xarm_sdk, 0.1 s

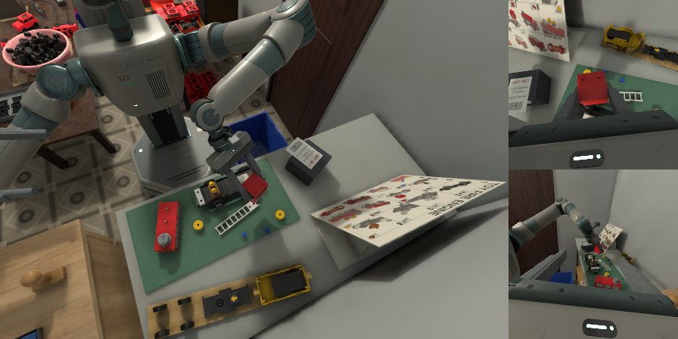R 463 -269 1094, 30 94 -13, 95 -31 -3, 128. L 668 166 920, 61 25 -75, 37 -93 -1, 58. Base. Camera 866 8 1556, -36 27 -90, 46 88 8
right.set_servo_cartesian([463.5, -269.2, 1094.4, -168.1, -82.2, 60.4])
right.set_gripper_position(850)
left.set_servo_cartesian([668.5, 166.0, 920.5, -179.6, -41.0, 21.4])
left.set_gripper_position(383)
base.move(0.0, 0.0, 0.0)

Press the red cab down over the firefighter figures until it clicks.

right.set_servo_cartesian([463.5, -269.2, 1094.4, -168.6, -82.1, 60.9])
left.set_servo_cartesian([662.3, 152.4, 926.6, -179.5, -40.9, 8.9])
left.set_gripper_position(315)
base.move(-0.1, 0.0, 0.0)
